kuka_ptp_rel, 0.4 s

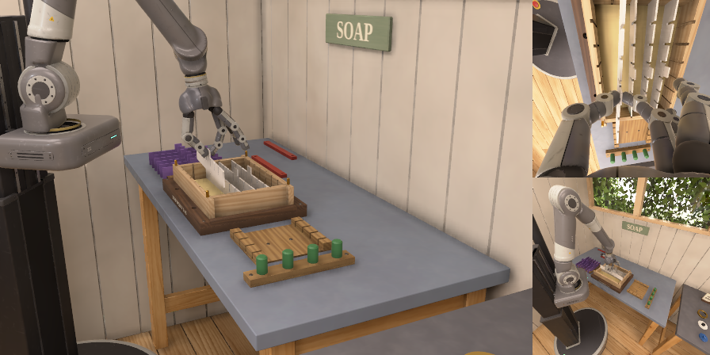R joints -14 8 15 137 -13 33 -8, 398 183 173, 11 6 -99, 84 53 12, 0, tips 0 -13 175, 30 94 176, 0 9 178, -30 95 176. Torso joints 799. Base. Camera 886 -1234 575, -21 93 -31, 98 22 -2

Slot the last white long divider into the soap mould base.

PTP_REL {A1 -1.22, A2 1.03, A3 0.95, A4 1.14, A5 -0.34, A6 -2.41, A7 0.22}
